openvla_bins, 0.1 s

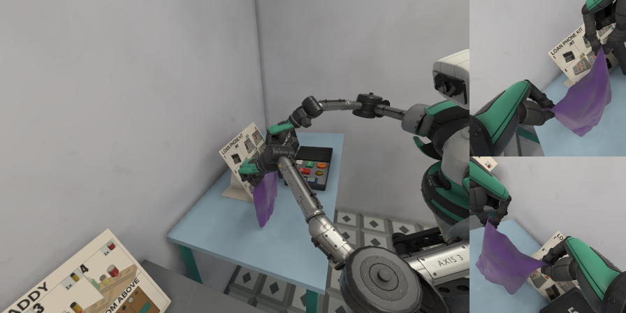R 158 -25 874, -9 85 51, -97 -20 15, 0, tips 15 40 125, 24 50 125, 6 49 127, -10 43 56, -22 42 51. L 72 90 765, 9 75 65, 71 41 -57, 0, tips 15 -39 125, 24 -49 125, 6 -49 126, -10 -43 56, -22 -41 51. Base. Camera 669, -15 -89 -44

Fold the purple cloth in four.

126 130 129 133 115 120 0 128 128 128 128 128 128 128 128 128 128 128 128 128 128 128 126 123 123 123 128 144 0 128 128 128 128 128 128 128 128 128 128 128 128 128 128 128 128 128 128
